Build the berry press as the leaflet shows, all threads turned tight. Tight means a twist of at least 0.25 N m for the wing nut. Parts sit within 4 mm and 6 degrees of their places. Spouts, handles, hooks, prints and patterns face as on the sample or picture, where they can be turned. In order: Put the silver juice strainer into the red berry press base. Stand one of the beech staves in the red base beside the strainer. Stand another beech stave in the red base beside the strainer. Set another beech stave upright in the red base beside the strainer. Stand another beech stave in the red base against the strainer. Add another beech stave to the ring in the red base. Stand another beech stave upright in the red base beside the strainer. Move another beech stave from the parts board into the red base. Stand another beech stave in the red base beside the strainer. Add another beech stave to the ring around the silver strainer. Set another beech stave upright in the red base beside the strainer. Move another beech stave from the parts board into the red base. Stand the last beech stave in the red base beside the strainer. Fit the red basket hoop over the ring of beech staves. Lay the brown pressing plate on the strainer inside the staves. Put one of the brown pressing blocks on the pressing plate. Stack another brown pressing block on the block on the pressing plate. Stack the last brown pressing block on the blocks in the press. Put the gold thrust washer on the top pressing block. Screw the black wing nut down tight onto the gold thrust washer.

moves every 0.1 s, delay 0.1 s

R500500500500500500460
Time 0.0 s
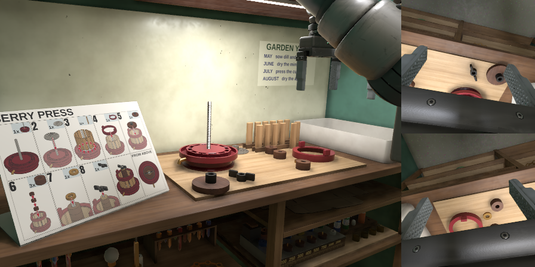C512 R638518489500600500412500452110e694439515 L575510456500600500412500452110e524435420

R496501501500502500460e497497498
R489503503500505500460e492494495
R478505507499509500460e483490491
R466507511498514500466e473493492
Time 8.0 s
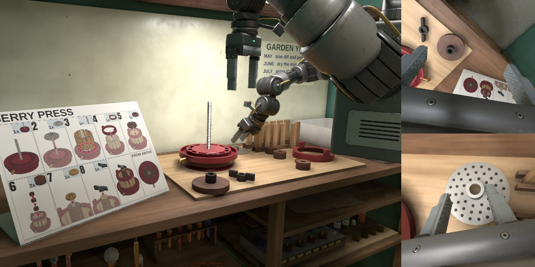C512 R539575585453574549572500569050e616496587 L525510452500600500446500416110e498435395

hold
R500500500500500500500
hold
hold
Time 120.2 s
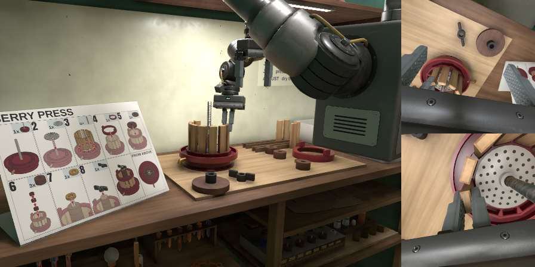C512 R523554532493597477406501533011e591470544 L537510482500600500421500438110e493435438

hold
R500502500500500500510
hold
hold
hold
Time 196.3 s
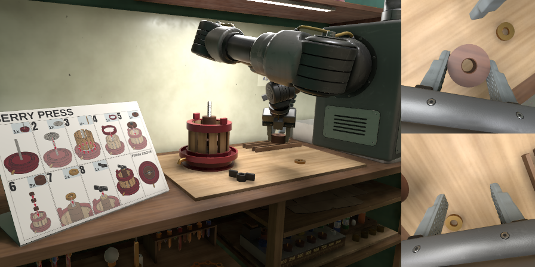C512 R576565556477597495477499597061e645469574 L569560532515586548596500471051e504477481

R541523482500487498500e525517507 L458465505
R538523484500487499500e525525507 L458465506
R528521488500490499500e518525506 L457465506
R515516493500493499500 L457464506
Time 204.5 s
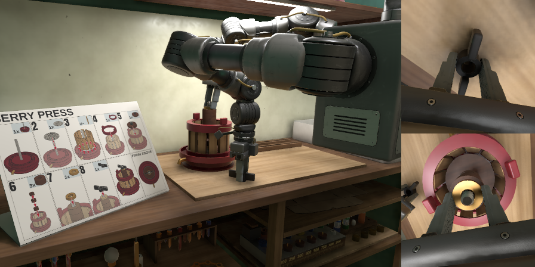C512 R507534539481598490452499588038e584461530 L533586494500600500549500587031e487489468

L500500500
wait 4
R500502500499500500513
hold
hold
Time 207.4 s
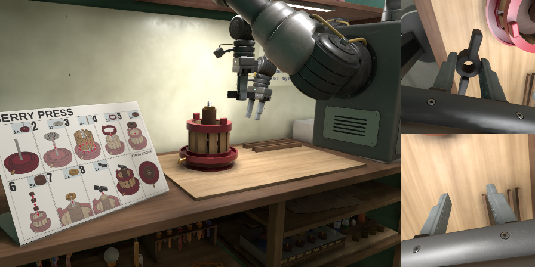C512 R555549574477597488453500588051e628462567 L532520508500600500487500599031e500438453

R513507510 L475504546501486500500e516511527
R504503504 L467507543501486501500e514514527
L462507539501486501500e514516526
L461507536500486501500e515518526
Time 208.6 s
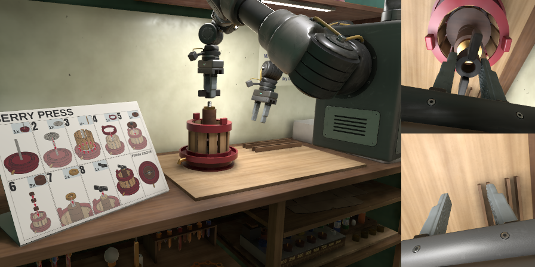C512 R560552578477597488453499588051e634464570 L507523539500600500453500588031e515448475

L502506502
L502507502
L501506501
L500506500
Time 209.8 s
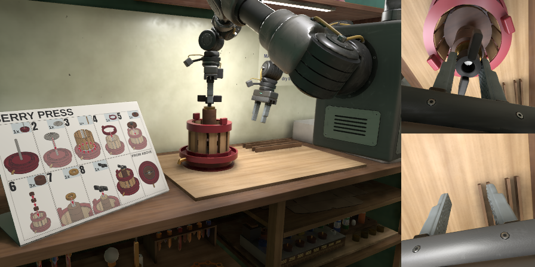C512 R560552578477597488453499588051e634464570 L507528539500600500524500597031e515449475

L501502501500556500500
L501502501500557500500e501499500
L501502501500553500500e499502502
L502502501500534500500
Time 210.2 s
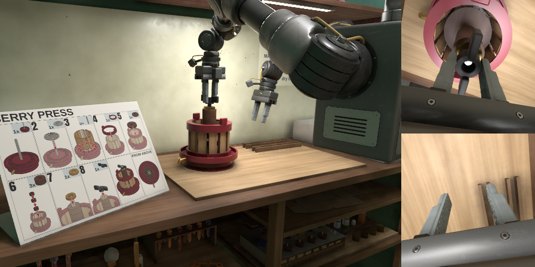C512 R560552578477597488453499588051e634464570 L507528539500600500582500558031e515448475

L502502502500513500500
hold
hold
L502503502500501500540
L502503502500501500540
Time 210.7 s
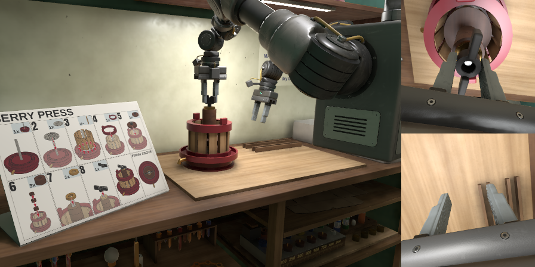C512 R560552578477597488453499588051e634464570 L507528539500600500592500540031e515448475

L502503502500500500540
L502503502500500500540
L500500500500500500535
hold
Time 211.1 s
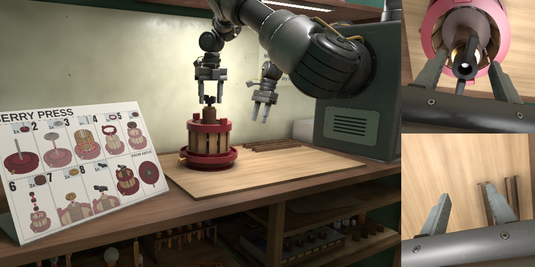C512 R560552578477597488453499588051e634464570 L508529540500600500592500540068e515449475

hold
hold
L500500497500499500500
L497499478500492500500
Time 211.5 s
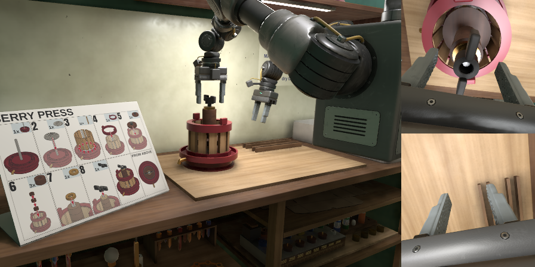C512 R560552578477597488453499588051e634464570 L508529539500600500591500540082e514448475

L491498459500485500500
L477497457500482500500
L465499468500482500500
L462501492499481500500
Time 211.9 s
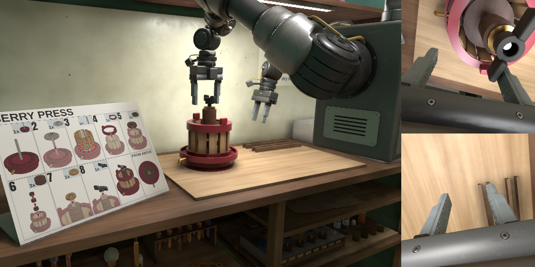C512 R560552578477597488453499588051e634464570 L501528525500600501581500559082e503445464

L468502515499481500500
L487502532499481500500
L506501538500481501500
L528500531500482501500
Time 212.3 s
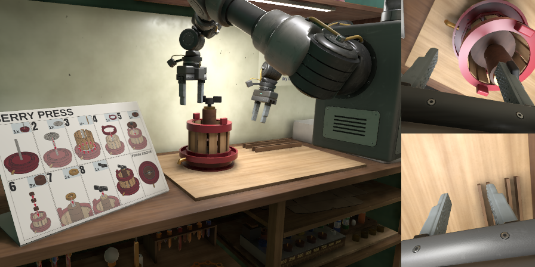C512 R560552578477597488453499588051e634464570 L491529532500600500561500579082e503450467

L543500518500482500500
L547500496500481500500e501491495
L543500476500481500500e486481478
L527499461501482500500e474481468
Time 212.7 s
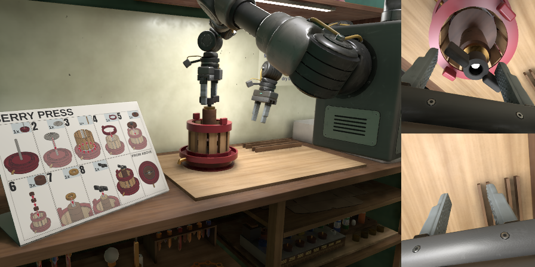C512 R560552578477597488453499588051e634464570 L508529536499600499537501593082e511452474

L508500455501482500500e468489465
L486500463500481499500e472495469
L471501477499481499500e482495477
L466501500499481499500e495500495
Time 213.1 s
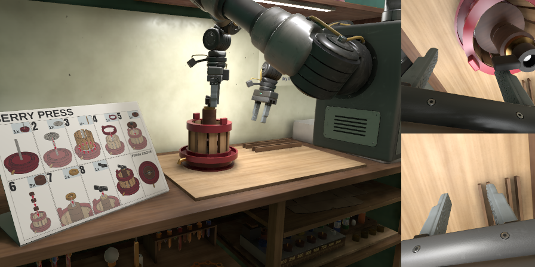C512 R560552578477597488453499588051e634464570 L507529519500600500507500600082e498446458

L471500520499481500500
L487501536499481500500
L507501544500481501500
L529501537500482501500
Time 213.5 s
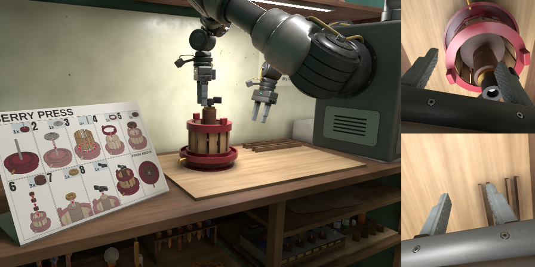C512 R560552578477597488453499588051e634464570 L500529529500600499482501598082e502449465

L544500524500482500500e529502521
L548500503501482500500e513493504
L544500482501481500500e497486489
L526500467501482500500e481487478
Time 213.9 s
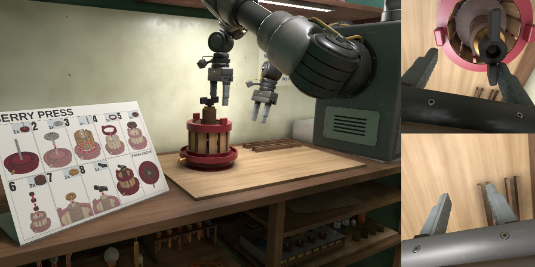C512 R560552578477597488453499588051e634464570 L518530536499600499455500590082e513450475

L506500461500482499500
L484500468500481499500
L469501483499481499500e482496481
L465501506499481499500e499499498
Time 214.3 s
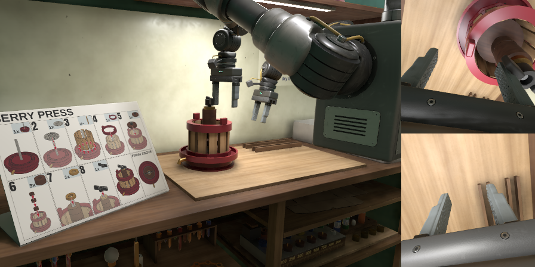C512 R560552578477597488453499588051e634464570 L518530522500600500433500574082e503447464

L469500526500481500500e511507516
L485501542500481501500
L503501549500481501500
L525501542500482500500
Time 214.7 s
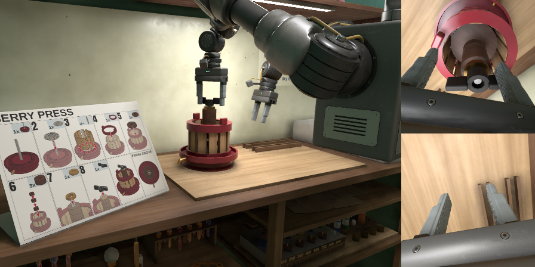C512 R560552578477597488453499588051e634464570 L509530537500600499413501549082e511451475

L540500529500482500500e537509525
L545500507500482501500e519496507
L539500486500482501500e498487491
L522500471501482500500e477486479
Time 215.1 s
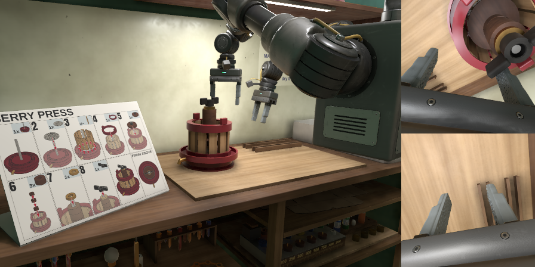C512 R560552578477597488453499588051e634464570 L524530543500600499404500527082e521453481

L501500464501481499500e468486473
L479500471500481499500e470490475
L464500485500481499500e478498484
L459501508499481499500
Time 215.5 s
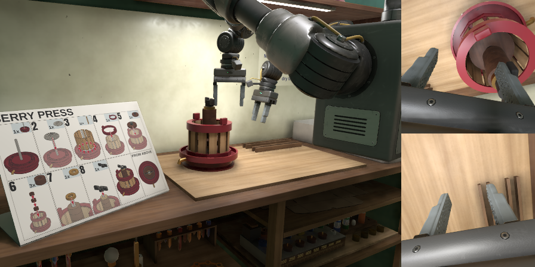C512 R560552578477597488453499588051e634464570 L522530531500600500400500499082e511447471

L462501528499481500500
L478502543499481500500
L494501544500481501500e547523539
L498500514501482501500e513506511
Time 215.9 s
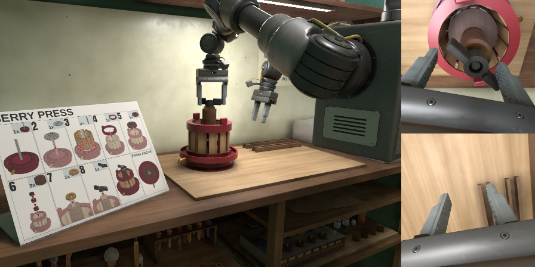C512 R559552578477597488453499588051e634464570 L509531543501600499404501471082e515454478

L494499479501483501500e471490479
L492499473501489500500
L495499487
hold
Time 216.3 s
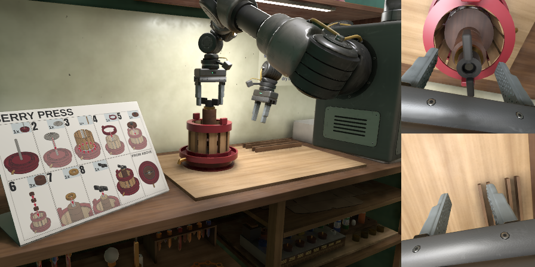C512 R559552577477597488453499588051e634464570 L507531539501600500412501452082e513454477

R503502503499500500500
hold
hold
hold
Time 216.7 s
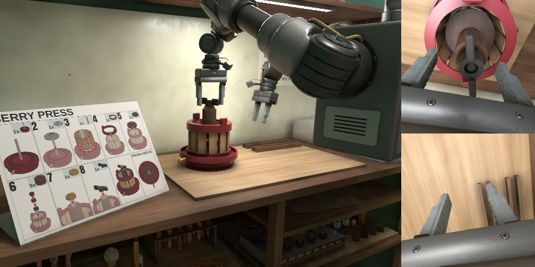C512 R560552578477596488453500588051e634464570 L508531540500600500412500452082e512454476

hold
hold
L500500500
hold
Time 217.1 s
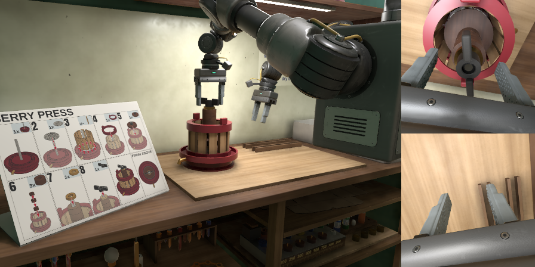C512 R560552578477597488453500588051e634464570 L507531539501600500412500452082e512454476

hold
hold
hold
L501500502500500500494
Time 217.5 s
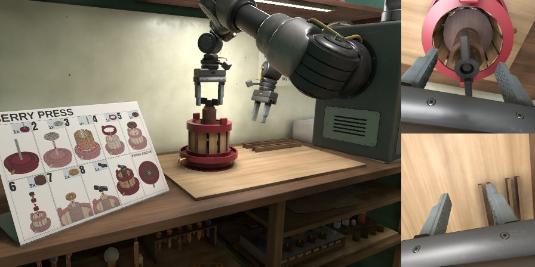C512 R560552578477597488453500588051e634464570 L507531539501600500412500452082e512453476

L500500502
L499501501
L499501501500504500494
L500500500500521500500
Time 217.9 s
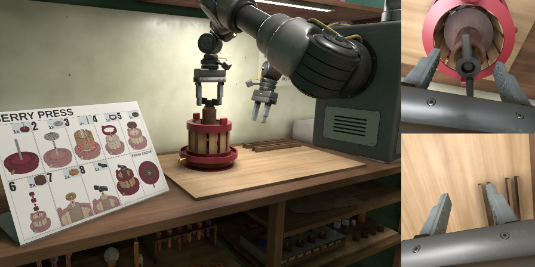C512 R560552578477597488453500588051e634464570 L507531540501600500412500453071e512454477

L501499500500540500494
L501499500500550500500
L500500500501552500494
L499500500501552500500e500496498
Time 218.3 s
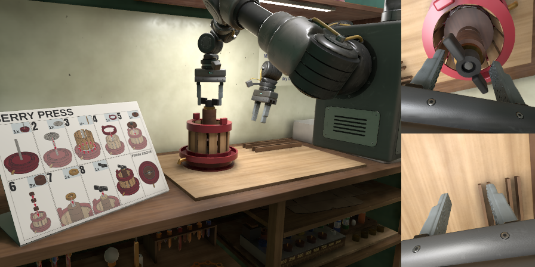C512 R560552578477597488453500588051e634464570 L507531540500600499401500510059e514451476

L499500500500551500494e500500500
L500500500500551500500e499501501
L500500500500552501494e500500500
L500500500500552500500e501499499
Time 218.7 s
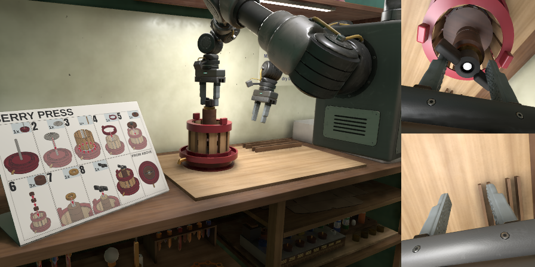C512 R560552578477597488453500588051e634464570 L507531540500600500435500576047e514450476

L500500500500552500494e501499499
L500499500501552500500e499499500
L499499500501552500494e498499499
L499500500500552500500e499500499
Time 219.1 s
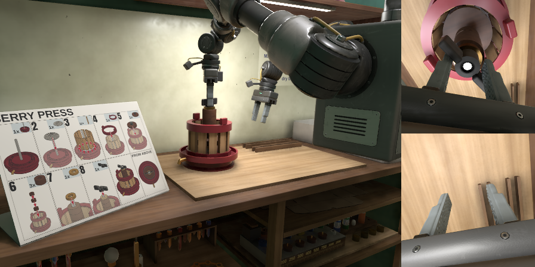C512 R560552578477597488453500588051e634464570 L507531540500600500507500600036e514450476

L500500500500548500494e500501500
L500500501500533500500
L500500501500517500494
L500500501501507500500
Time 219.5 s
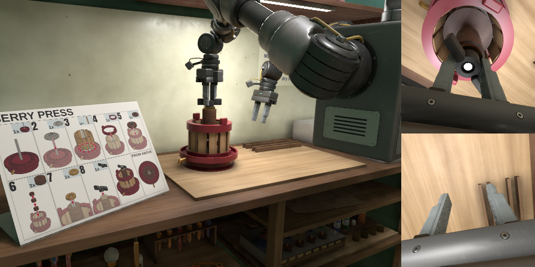C512 R560552578477597488453500588051e634464570 L507531539500600500561500579032e515450476

hold
hold
L500500501500502500510
L500500501500502500509
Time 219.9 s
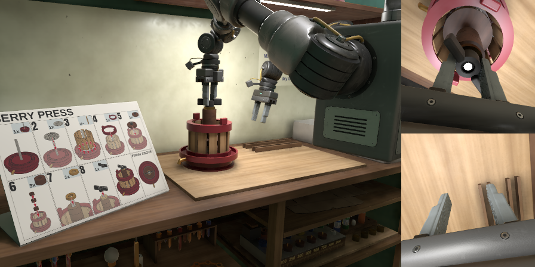C512 R560552578477597488453500588051e634464570 L507531539500600500562500579032e514450475

hold
hold
L500499499
L500493499
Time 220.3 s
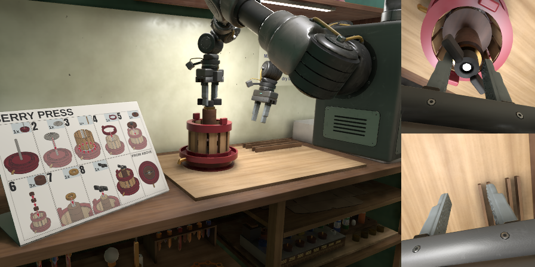C512 R560552578477597488453500588051e634464570 L507531540500600500563500578041e515450476

L501486500
L510479499501500501500
L521477497502500502500
L534487494503500504500
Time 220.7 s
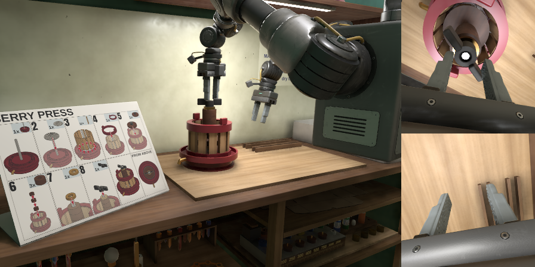C512 R560552578477597488453500588051e634464570 L510524539499600501563500577041e516447474

L543500491504500505509
L541509482504500505500
L532513472505500506500
L516514462505500506500
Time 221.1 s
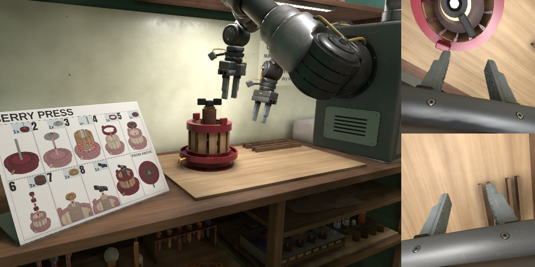C512 R560552578477597488453500588051e634464570 L526525534491599507563500577050e516441470

L503513454505500506500
L492511453505500505500e476492473
L488510457504500504500
L489507469502500503500
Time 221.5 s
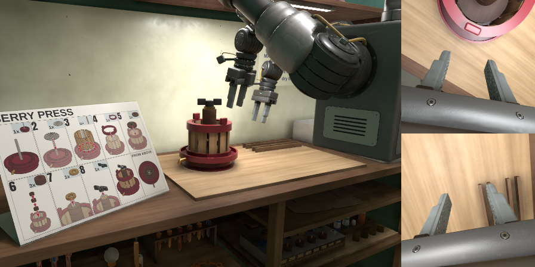C512 R560552578477597488452500588051e634464570 L526530513482597516563499578050e504437457

L492505481500500502500
L496502491500500501500
L499501497
hold
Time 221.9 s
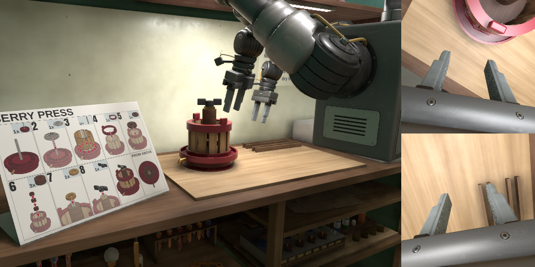C512 R560552578477597488453500588051e634464570 L524532508480596517563499578050e502437454

hold
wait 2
L501500501
hold
hold
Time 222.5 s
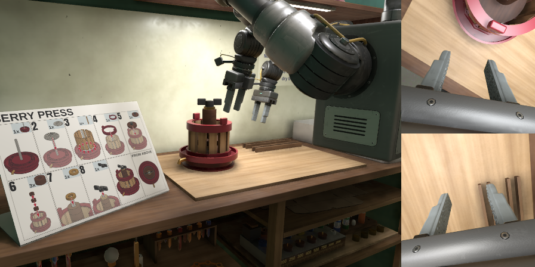C512 R560552578477597488453500588051e634464570 L524532508480597517563499577050e502437454

hold
hold
hold
hold
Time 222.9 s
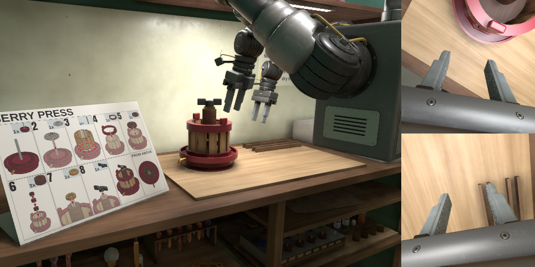C512 R560552578477597488453500588051e634464570 L524532508480597517563499577050e502437454

hold
hold
hold
hold
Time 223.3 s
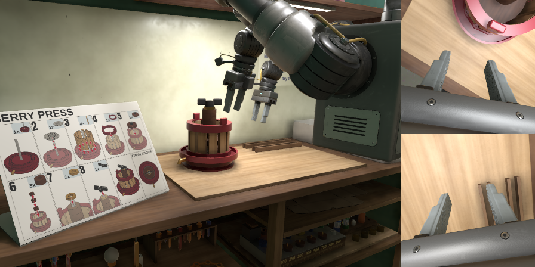C512 R560552578477597488453500588051e634464570 L524532508480597517563499578050e502437454

done
